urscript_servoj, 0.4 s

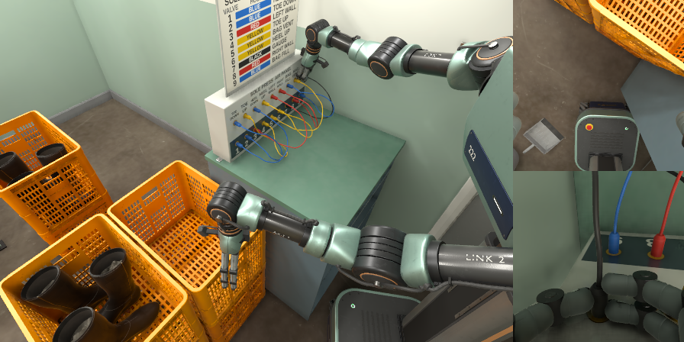R joints 49 52 31 23 -75 -106, 488 -784 171, 12 -30 -95, 45 87 -21, 6, tips 0 -12 130, 12 10 131, -12 12 132. L joints 44 -17 54 -12 -99 100, 613 85 102, 0 0 -100, 0 -100 0, 126, tips 0 75 145, 12 -74 147, -12 -74 147. Torso joints 826. Base. Camera 480 444 823, 13 -68 -72, -98 -17 -2
servoj([0.8480, 0.9075, 0.5376, 0.4090, -1.3117, -1.8495]) # right
rq_move(242) # right
set_thumb([0.000, -0.012, 0.130]) # right
set_index([0.012, 0.010, 0.131]) # right
set_middle([-0.012, 0.012, 0.132]) # right
servoj([0.7634, -0.2948, 0.9493, -0.2146, -1.7326, 1.7445]) # left
rq_move(0) # left
set_thumb([0.000, 0.075, 0.145]) # left
set_index([0.012, -0.074, 0.147]) # left
set_middle([-0.012, -0.074, 0.147]) # left
set_torso([0.826])
set_base([0.000, 0.000, 0.0000])

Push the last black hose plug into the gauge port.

servoj([0.7172, 0.9463, 0.6898, 0.5058, -1.3504, -1.7893]) # right
rq_move(255) # right
set_thumb([0.000, -0.013, 0.128]) # right
set_index([0.012, 0.013, 0.129]) # right
set_middle([-0.012, 0.013, 0.129]) # right
servoj([0.7599, -0.2946, 0.9566, -0.2151, -1.7352, 1.7430]) # left
set_base([0.001, 0.000, 0.0013])
